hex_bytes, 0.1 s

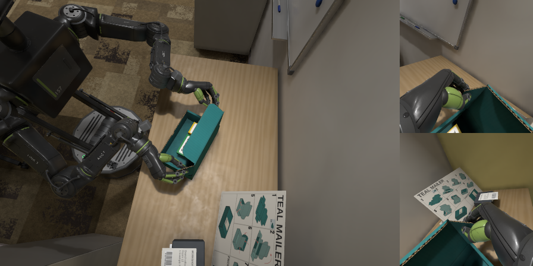R -26 705 156, 85 53 3, 4 -1 -100, 0, tips 16 45 122, 21 55 126, 5 59 122, -12 61 120, -27 56 110. L 79 708 389, 54 54 -65, -77 -1 -64, 0, tips 16 -45 122, 20 -57 126, 4 -59 123, -12 -61 120, -28 -55 109. Base. Camera 1689, 4 93 37, 100 -4 0

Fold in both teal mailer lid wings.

7FB7C87F97C98D5827FFF7F97D981A80381380E8008008008008008008008008007F684C80481A8BA7F2FFF7F782181280C7EA8028067E580F8038137F7800800800800800800
